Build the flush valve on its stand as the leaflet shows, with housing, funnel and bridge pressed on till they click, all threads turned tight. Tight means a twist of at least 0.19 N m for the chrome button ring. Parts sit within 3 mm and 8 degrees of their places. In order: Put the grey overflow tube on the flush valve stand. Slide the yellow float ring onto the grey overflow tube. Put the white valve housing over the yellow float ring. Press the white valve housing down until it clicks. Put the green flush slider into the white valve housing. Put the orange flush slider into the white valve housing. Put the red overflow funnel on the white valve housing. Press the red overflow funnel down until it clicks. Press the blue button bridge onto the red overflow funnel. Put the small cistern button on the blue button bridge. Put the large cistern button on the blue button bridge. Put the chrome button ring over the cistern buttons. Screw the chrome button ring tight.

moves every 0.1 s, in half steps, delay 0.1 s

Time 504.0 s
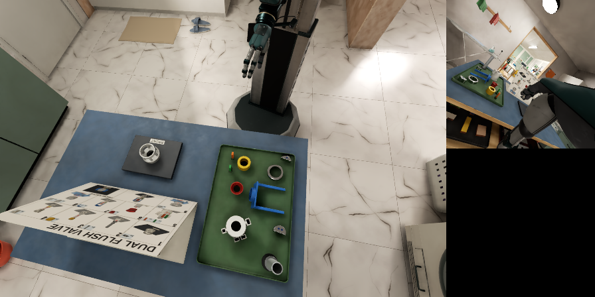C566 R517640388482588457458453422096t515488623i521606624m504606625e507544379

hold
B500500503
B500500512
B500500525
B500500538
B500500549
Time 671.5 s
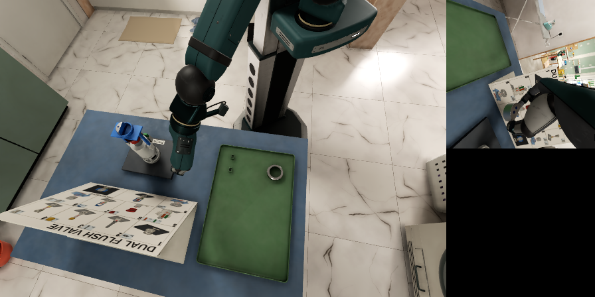C566 R455628304455587520492518402022t515521625i515571626m506544569e528530378

R406470552501512506500
R408470553502512504500
R408468553502510504500
R412470551502510504500
R425476543502508504500
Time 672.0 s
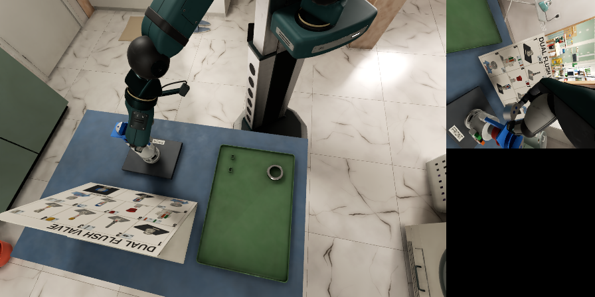C566 R430620318454585526481519404022t515521625i515571626m506544569e519533383

R443482534502506504500
R469490520
hold
R499500502
hold
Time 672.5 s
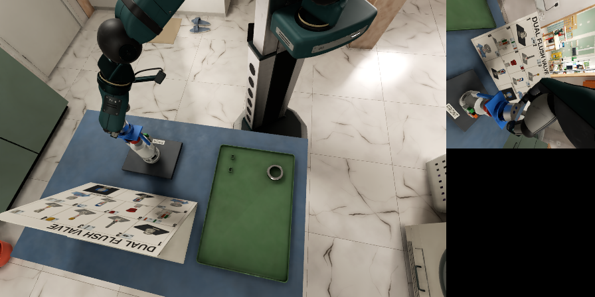C566 R420616324454584528478520405022t515521625i515571626m506544569e516535385

hold
R500508500499500502500
R500514500
R500518500
R497516501
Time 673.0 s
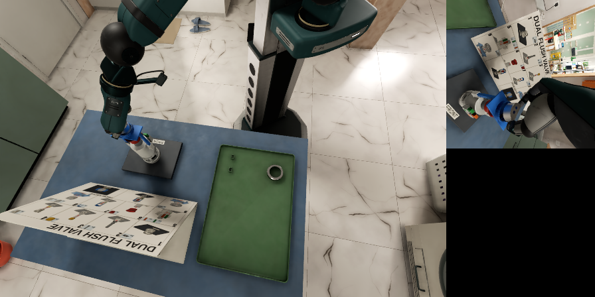C566 R420619324453584528477519405022t515521625i515571626m506544569e515536384

R498514499499500502500
R500512500
R500512500
R500512500
hold
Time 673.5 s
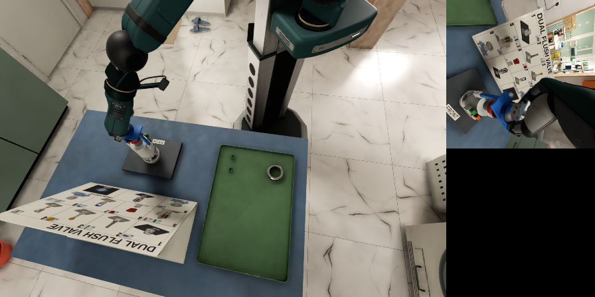C566 R419623324453584528477519404022t515521625i515571626m506544569e515537384

hold
hold
R501494498
R501490498
R499494497
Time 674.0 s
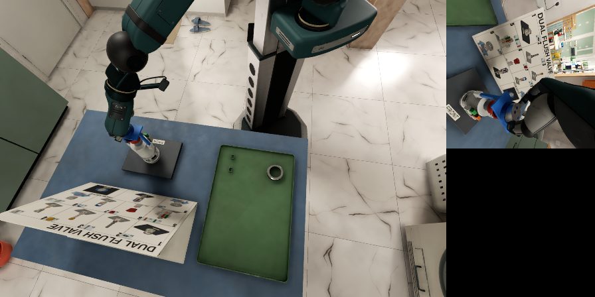C566 R419622324453584528477519404022t515521624i515571626m506544569e515537384

R499502497
R499508497
R500508500
R500506500
Ri501497499m500500499
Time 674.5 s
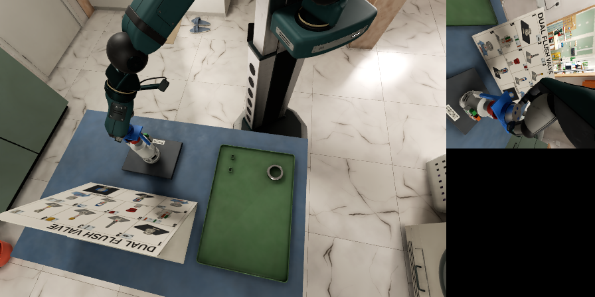C566 R419623324453584528477519404022t514520625i515570625m506544569e514537384

hold
hold
R501496498
R501490498
R501494496
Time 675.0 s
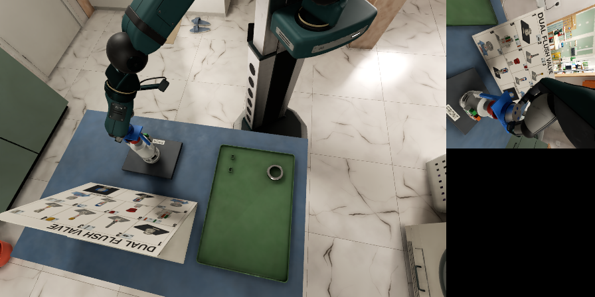C566 R419622324453584528477519404022t514520625i515570625m506544568e515537384

R501500496
R499506497
R499510497
Ri500498500
hold
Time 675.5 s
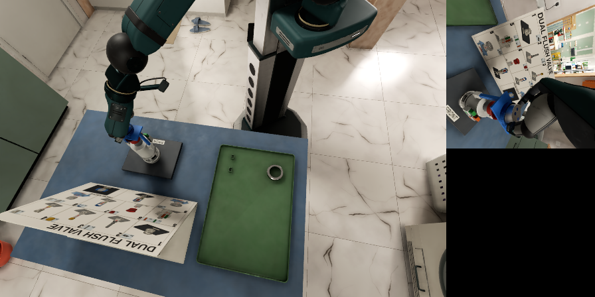C566 R419623324453584528477519404023t514519625i516569625m506544568e514538383

hold
Rt501503500i500499500
Rt500499500i500500499
Rt500498500i500502500
Rt500496500i500505500
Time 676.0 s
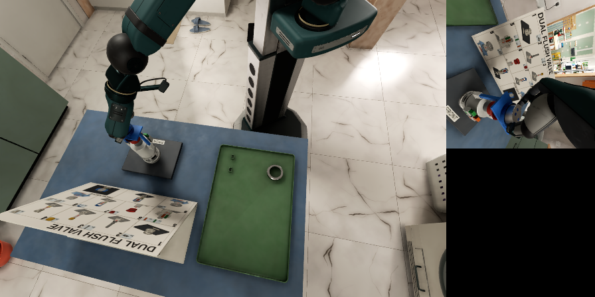C566 R419623323453584528477519404025t514517625i515569625m506543568e514538383

hold
hold
hold
Ri500502500m500500501
R500494500t501501500i500503501m500500503
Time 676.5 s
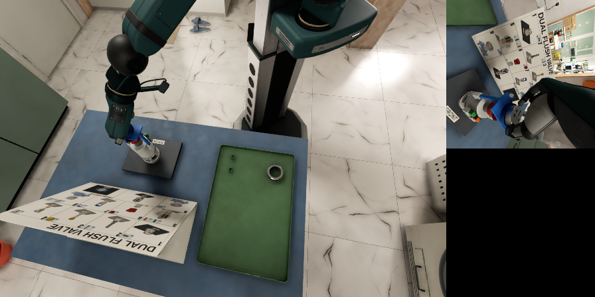C566 R419623323453584527477519404030t513514625i515574625m506543568e514538383

R500482500m500500504
R500472500t501502500i500502500m500500504
R502468501m500500503
R500476500
R500488500
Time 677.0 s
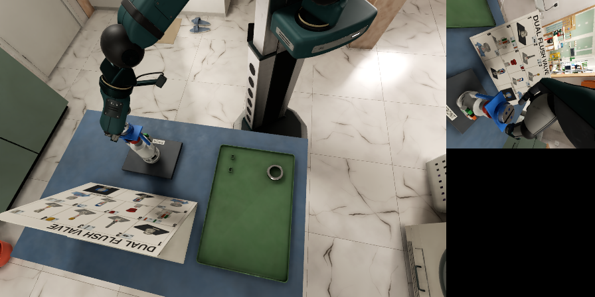C566 R419617323453584527477518404030t514516625i515577625m506543573e516536384

Rm500500501
hold
hold
R521512497500498500500t501489500i500511500
R548524494499494502500
R572532491498492503500
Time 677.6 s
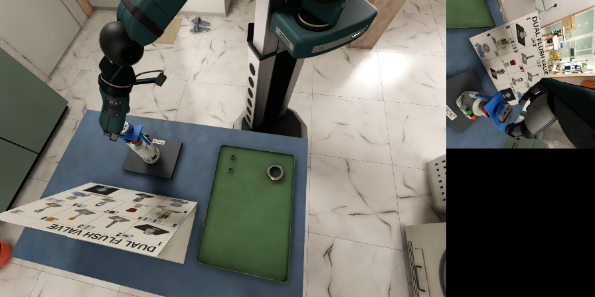C566 R422619323452584527479519404037t515511625i515583625m506543574e518533384

R587538489496490502500
R594544487496490502500
R597546486495488504500
R597546486495488504500
R598546484496488502500
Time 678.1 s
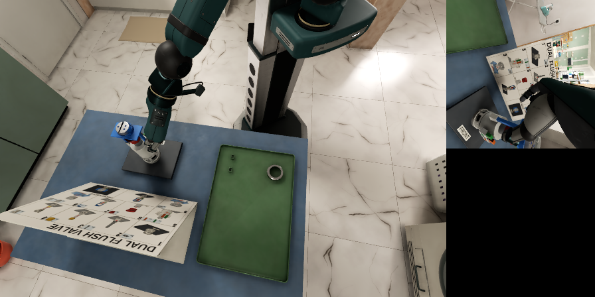C566 R446630319447583519487514402046t515505625i515588625m506543574e528526384

R598546484496486502500
R599546485496486502500
R599546485496486502500
R597546486496484502500
R598546484496484502500
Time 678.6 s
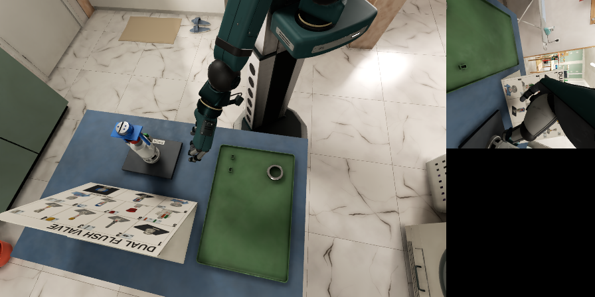C566 R472642316443581508500510401046t515505625i515588625m506543574e535525380

R599546485496484502500
R599546485496482502500
R599546485496482502500
R599548485494482501500
R599546485494480501500
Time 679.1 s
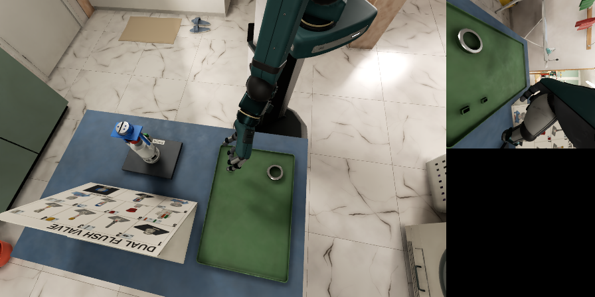C566 R498655312441580495516506402046t515505625i515588625m506543574e540528371

R599546485494480501500
R598546487496480499500
R598546487496478499500
R594544487494478501500
R580536489496482499500
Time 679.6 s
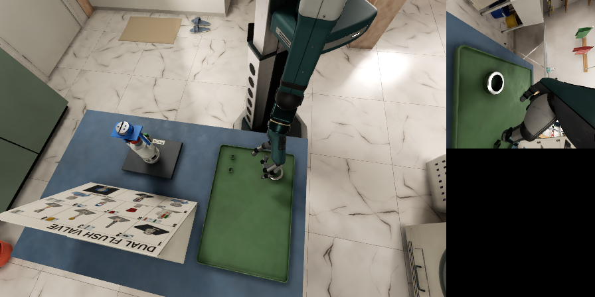C566 R524667308442579480535502406046t515505625i515588625m506543574e548537359

R559526492496486499500
R534514496
hold
R504500498
hold
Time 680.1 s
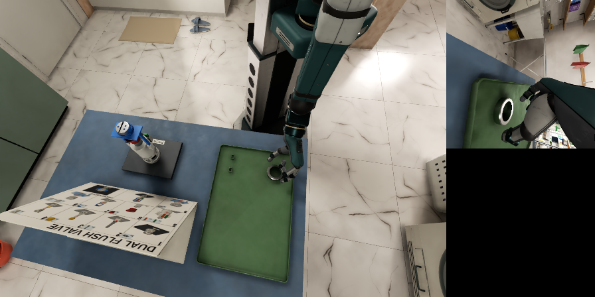C566 R534672307444578474542500409046t515505625i515588625m506543574e551541355

hold
hold
R500512500
R498526499
R498532499
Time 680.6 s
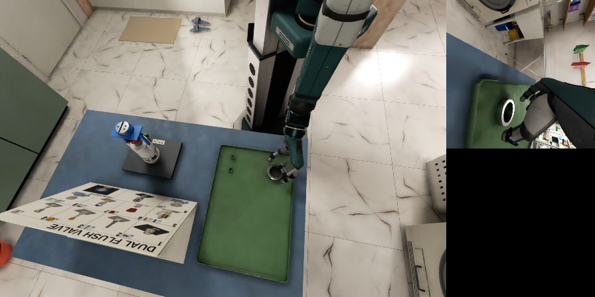C566 R534675306444578474542500409046t515505625i515588625m506543574e551543353

R500532500
R501520503
hold
R500500500
Rt500503500i500494500
hold
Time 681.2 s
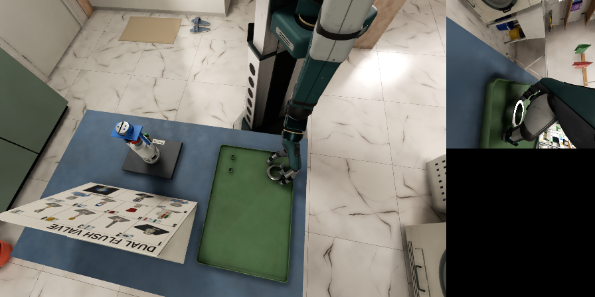C566 R534679306444578474542500409046t515505625i515588625m506543574e550547350

Rt500504500i500494500
Rt500503500i500495500
Rt500503500i500495500
Rt500503500i500495500
Rt500503500i500495500
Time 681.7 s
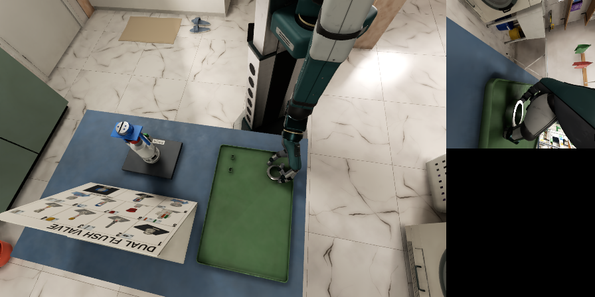C566 R534679306444578474542500409037t515509625i515579625m506543574e550547350

Rt500503500i500495500
Rt500502500i500498500m500500499
Rt500504500i500496500m500500497
hold
Rt500506499i500494499m500500497
Rm500500497
Ri501494499m500500497
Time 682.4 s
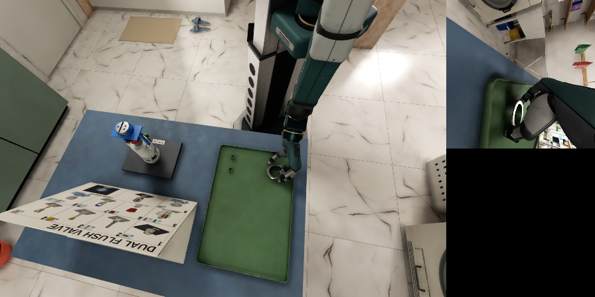C566 R534679306444578474542500409034t515510624i515576625m506543570e550547350

Rt500506500m500500497
R500496500m500500497
R500478500
R500456500
R500430500
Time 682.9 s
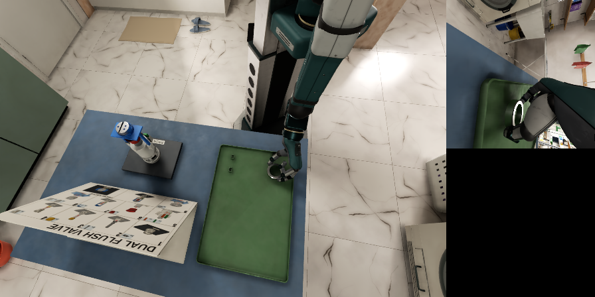C566 R534674306444578474542500409034t515510624i515576625m506543566e551543353

R500410500
R500398500
R499394502
R499394502
R497394501
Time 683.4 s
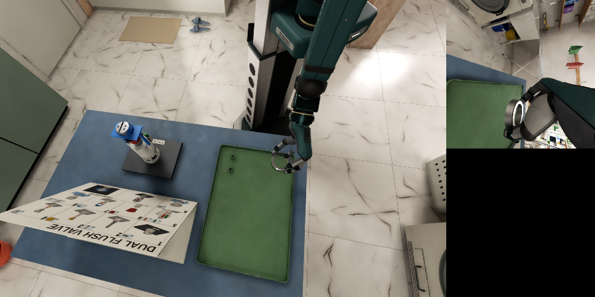C566 R534647306444578474542500409034t515510624i515576625m506543566e556521375

R496392499
R492394502500502500500
R471404504501508498500
R445418506501514498500
R419446508500518500500
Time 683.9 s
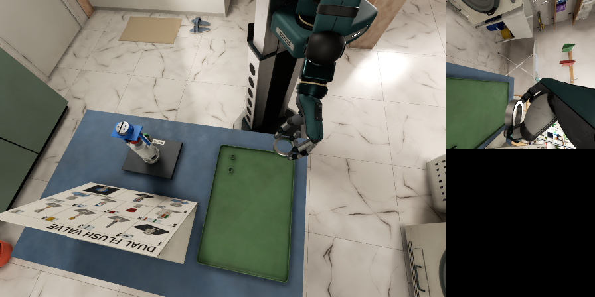C566 R528621307443579477537500407034t515510624i515576625m507543566e562510399

R402474513502522501500
R392492513502524501500
R388500516499524502500
R388502518499524502500
R388500518500522500500
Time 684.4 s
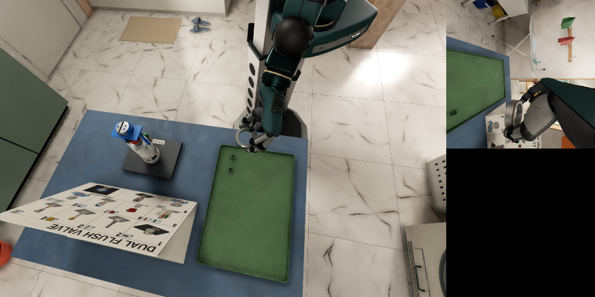C566 R501617311439579490517500401034t515510624i515576625m507543566e556511398

R387500517500522500500
R387502517499522502500
R388502518499520502500
R388502518501520503500
R388502518502518501500
